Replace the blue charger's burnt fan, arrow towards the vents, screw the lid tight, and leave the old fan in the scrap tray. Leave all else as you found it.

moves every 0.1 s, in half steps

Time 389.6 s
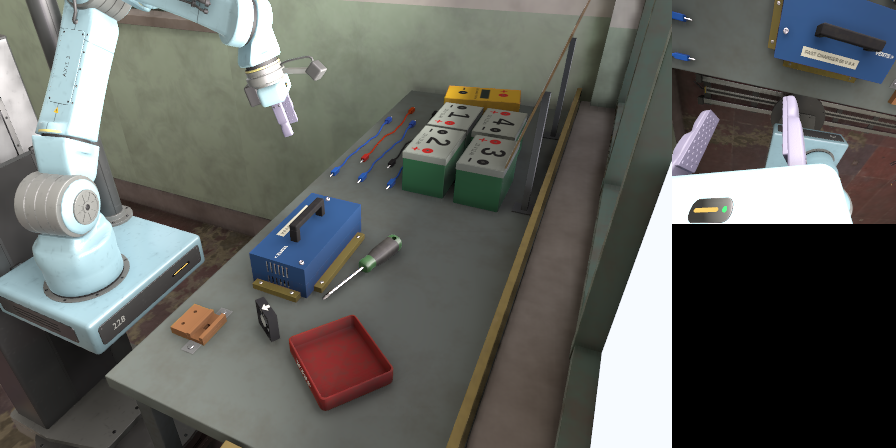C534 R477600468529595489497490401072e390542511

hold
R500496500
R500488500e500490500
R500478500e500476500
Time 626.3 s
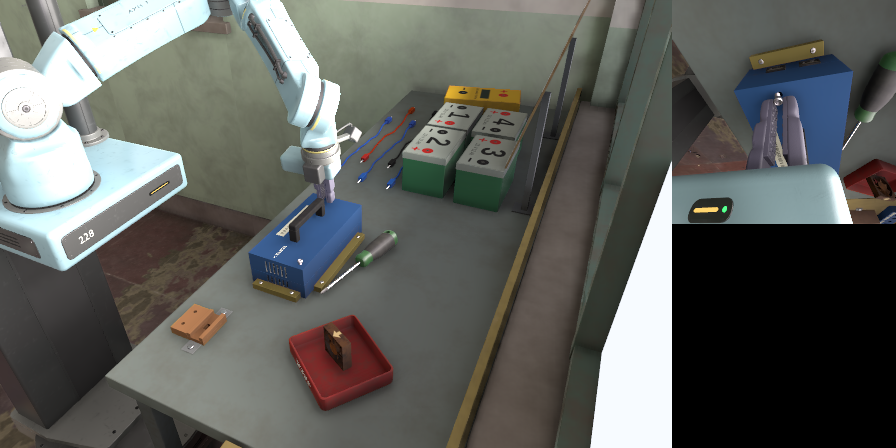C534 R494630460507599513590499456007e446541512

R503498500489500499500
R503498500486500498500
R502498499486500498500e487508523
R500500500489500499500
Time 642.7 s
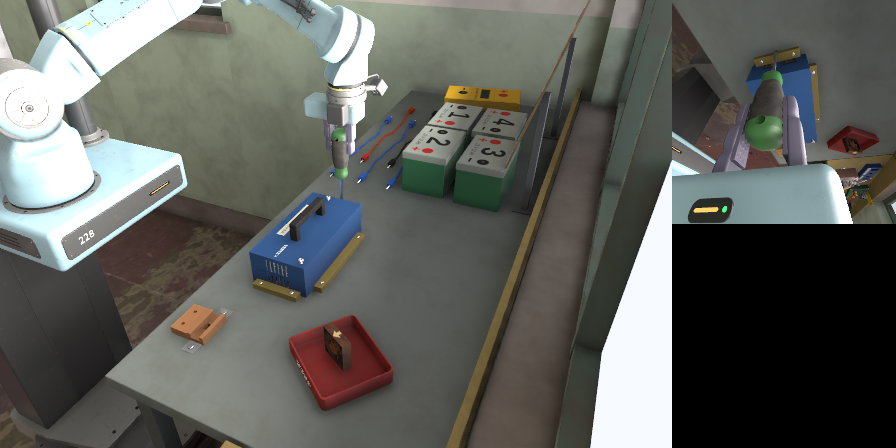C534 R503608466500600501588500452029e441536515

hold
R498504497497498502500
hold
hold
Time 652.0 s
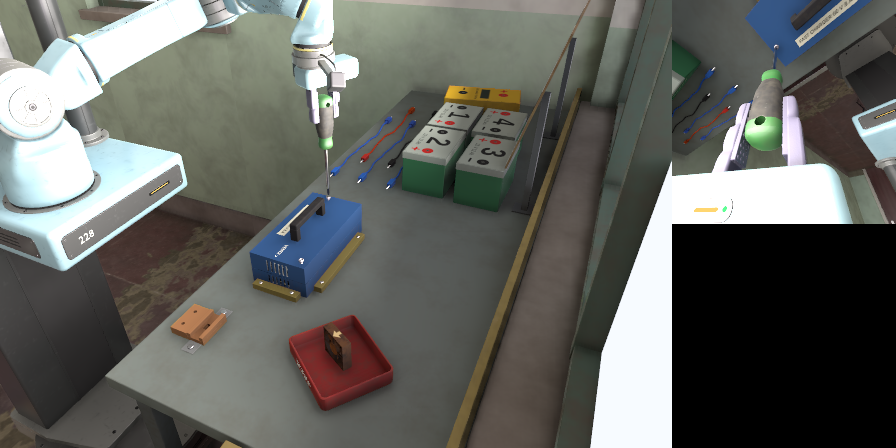C534 R491590460500600499427500432029e439548524

R512500493500384500500
R514500495500384500500
R514498495502382499500
R513498497502380499500
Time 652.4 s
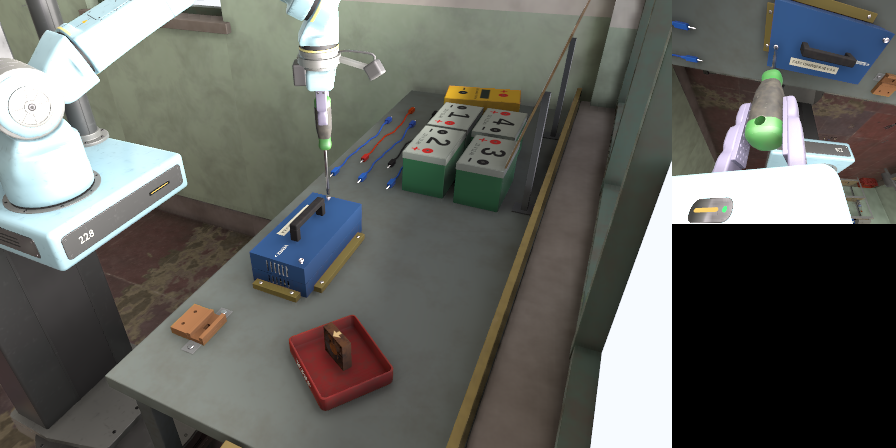C534 R494590459501600500507500400029e437533518

R515500503500382500500
R515500509500384500500e488438461
R513498510500384500500e488438459
R510498513500384500500e487444460
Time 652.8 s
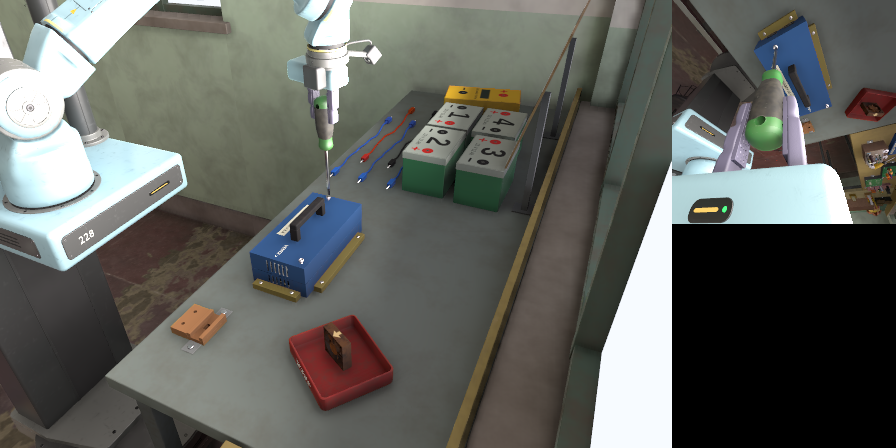C534 R497590460501600501582500443029e435520510

R505500514500382500500
R503500513500384500500
R499498516500384500500
R497500515500382500500e484456457
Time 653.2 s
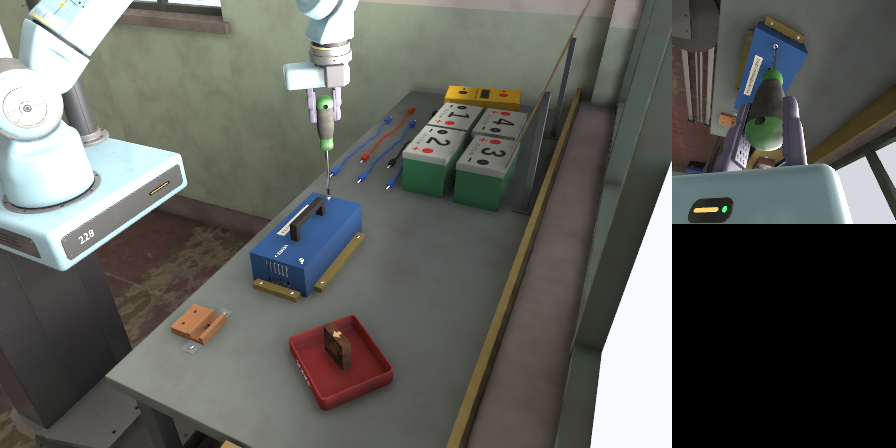C534 R498590463500600501596500529029e432509502

R493500513500382500500e484456454
R490498510500382500500e483460455
R489498509500386500500e484466457
R486500508500382500500e486468455
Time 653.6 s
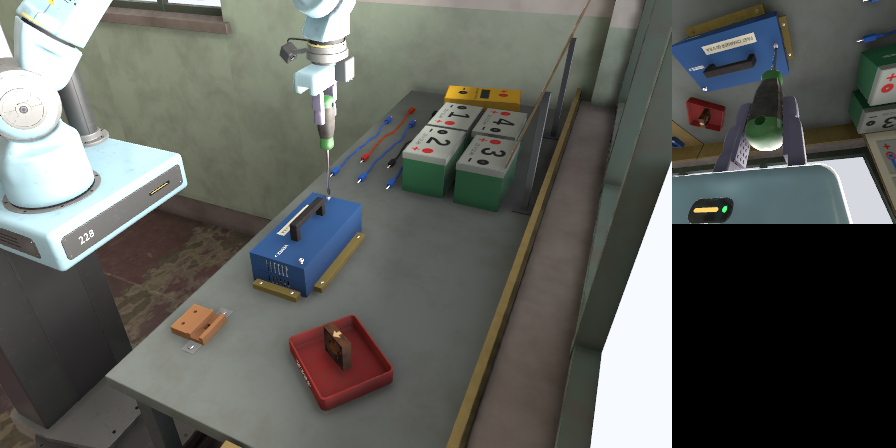C534 R496590466499600500537500593029e429501491

R485500504500382500500e486468455
R486500501500384500500e487472454
R488500497500392500500e489480466
R488500494500398500500e489488483
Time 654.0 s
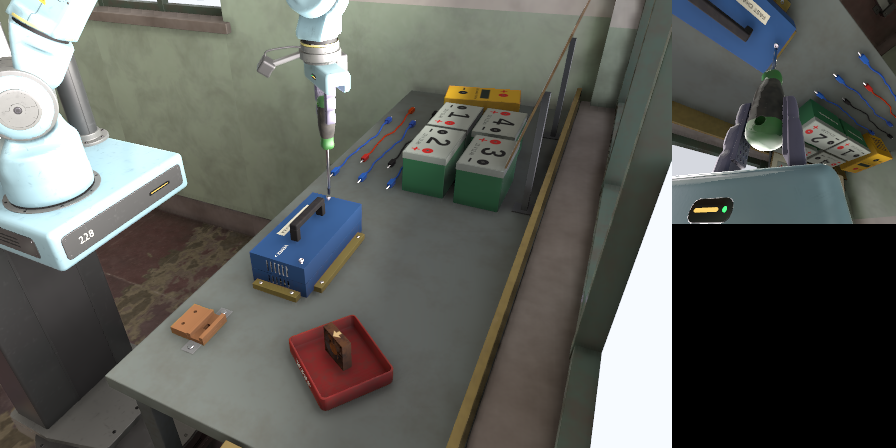C534 R493591466499600500452500588029e426495482

R489500493500404500500e492492493
R491500492500404500500e494494495
R490500487502406499500e494494495
R492500486502408499500e496496495
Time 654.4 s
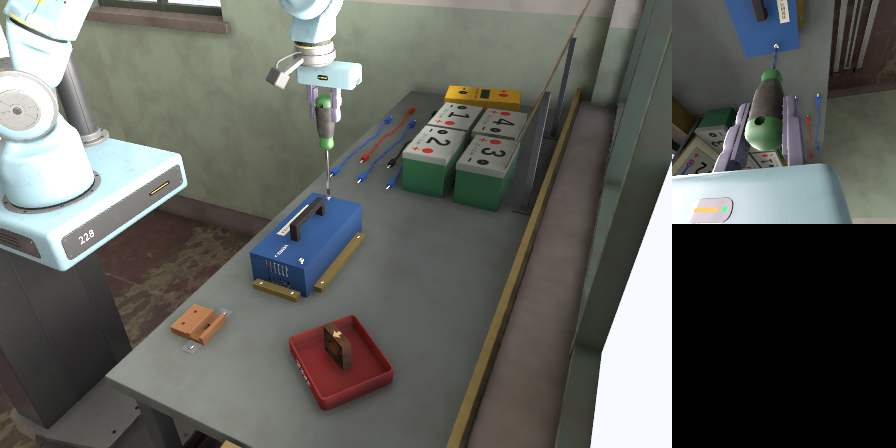C534 R490591464500600500406500534029e425494481

R499498488500408500500e499498496
R501500492500432500500e502498496
R500500497500468500500
hold
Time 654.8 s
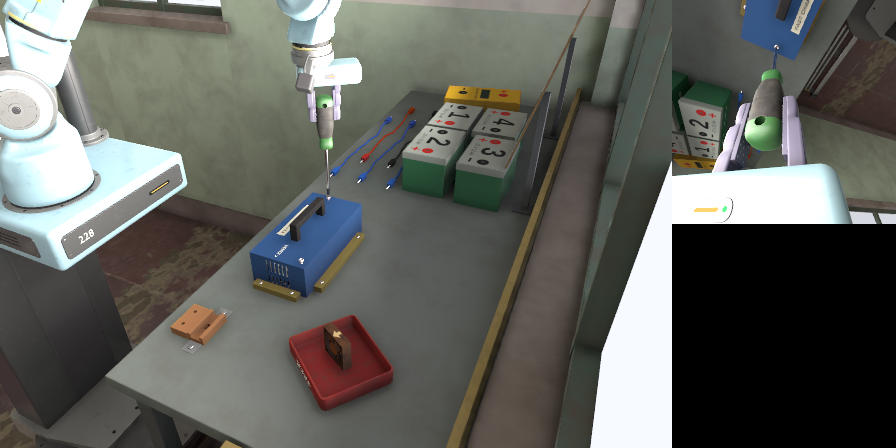C534 R490591462500600500401500486029e425493480

hold
R500502500500500500500
R498512501
R498520501500506500500e508512517
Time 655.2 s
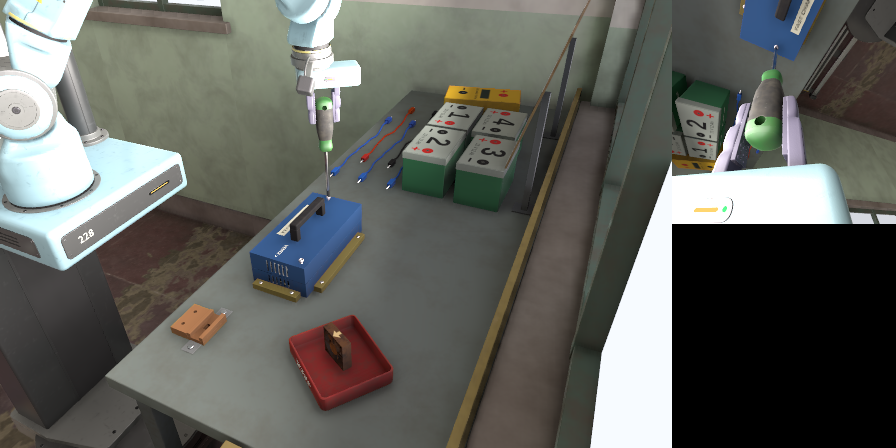C534 R490592462500600500401500486029e425494480

R499516506500536500500e505518536
R499510508500568500500
R503510513498590501500
R507510515498606501500
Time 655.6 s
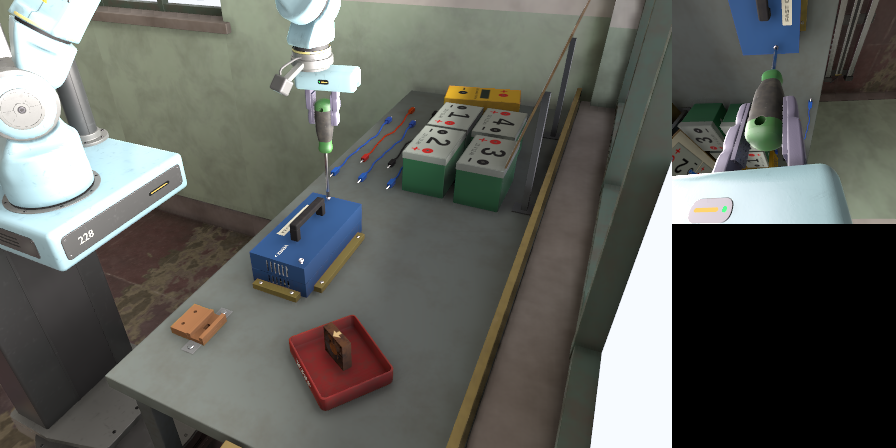C534 R490592464500600500408500540029e426497489

R508510514498614501500
R509510511500618500500
R513510507501618502500e519546554
R516510508500620503500e522554551
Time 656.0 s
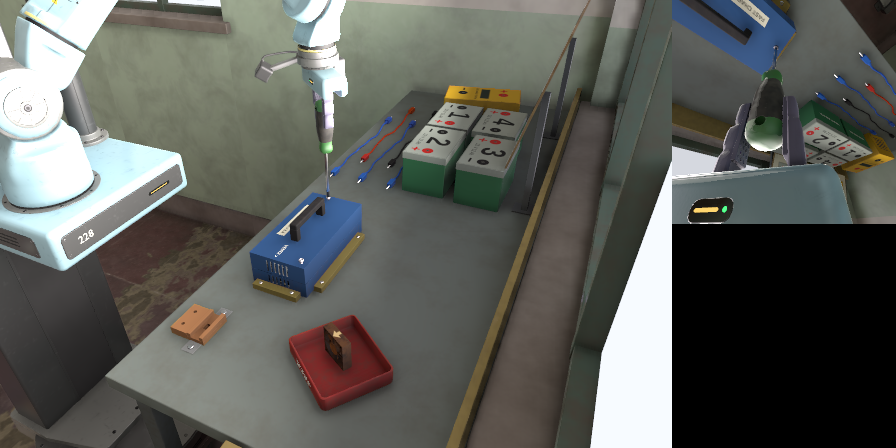C534 R492592466500600500462500593029e428505501

R518510504500618503500
R513510500500618500500
R513510497500618500500
R514510492501620502500
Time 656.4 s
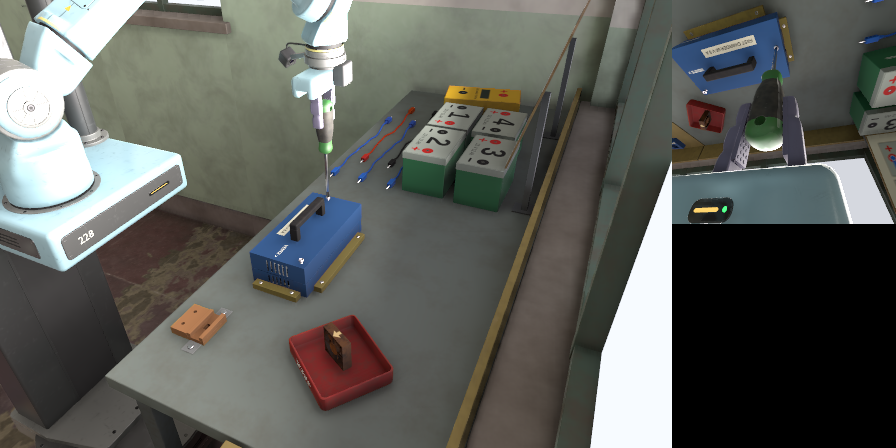C534 R496592465500600500558500582029e431517511

R513510490501616502500
R508510491500604500500e520548520
R505510494499592498500e515540516
R504510489500596500500e518550516
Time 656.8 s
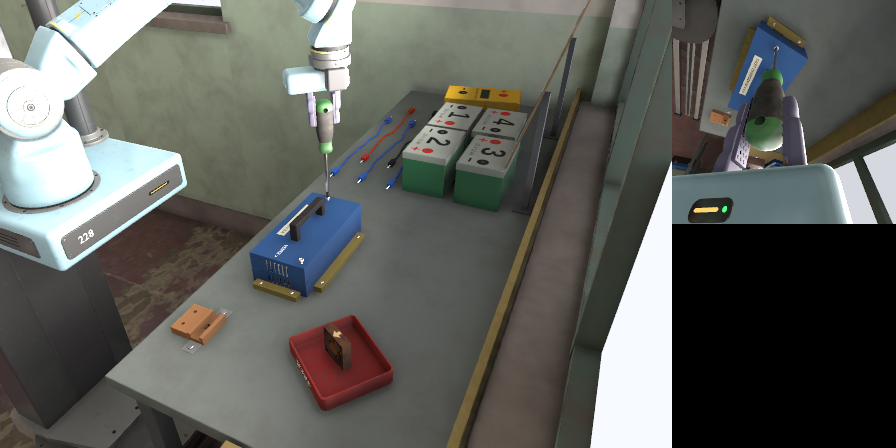C534 R497592463499600500598500520029e436528516

R502510486502608499500
R498510484502620499500
R496510488499618498500
R491510489499620498500
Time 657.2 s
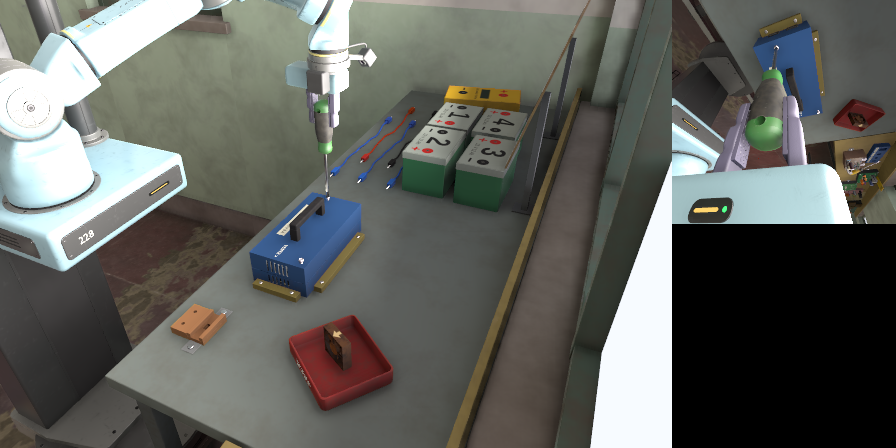C534 R496592460499600501578501437029e440540519

R488510491499622498500
R488510494499620498500
R489510499497618500500
R486510498499612498500
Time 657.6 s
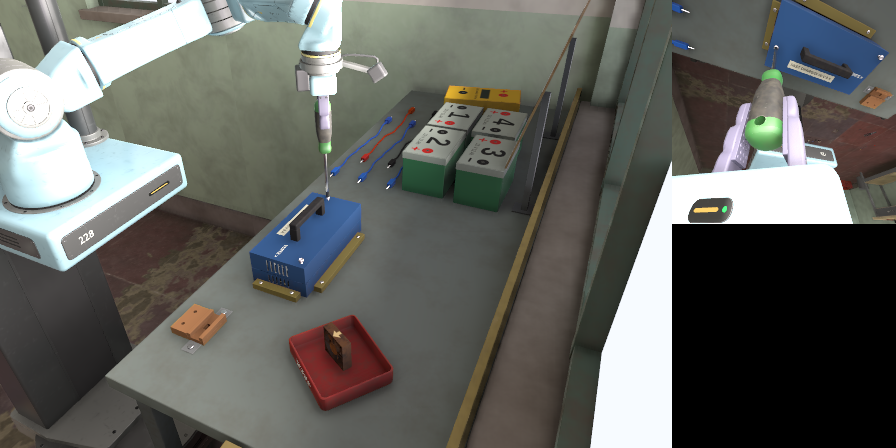C534 R493592459500600501499501400029e443553522

R488510501499606498500e505554509
R489510506497600500500e497536512
R491510507497600500500e493520513
R493510511497596500500e493512511
